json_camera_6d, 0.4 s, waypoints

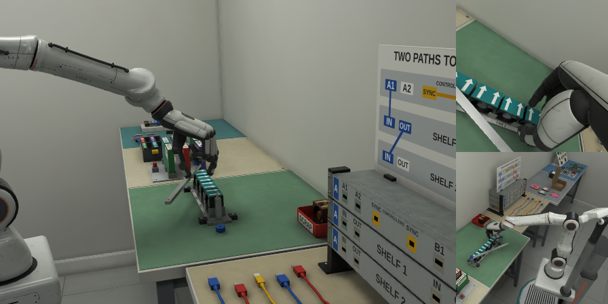R -83 53 1400, 9 96 26, 99 -12 7, 25, tips 21 34 176, 21 98 178, 9 61 105, -14 57 94, -30 55 84. Base. Camera 530, -4 -97 -25
{"arm": {"position": [-0.083, 0.053, 1.400], "rotation": [-0.102, -0.253, 0.962, 0.990, -0.116, 0.075], "gripper": 0.025, "thumb": [0.021, 0.034, 0.176], "index": [0.021, 0.098, 0.178], "middle": [0.009, 0.061, 0.105], "ring": [-0.014, 0.057, 0.094], "little": [-0.030, 0.055, 0.084]}, "base": [0.000, 0.000, 0.000]}

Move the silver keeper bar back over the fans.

{"arm": {"position": [-0.144, 0.081, 1.336], "rotation": [0.118, -0.262, 0.958, 0.989, -0.053, -0.136], "gripper": 0.018, "thumb": [0.021, 0.036, 0.177], "index": [0.021, 0.097, 0.178], "middle": [0.009, 0.061, 0.106], "ring": [-0.014, 0.057, 0.094], "little": [-0.030, 0.055, 0.084]}, "base": [0.000, 0.000, 0.000]}
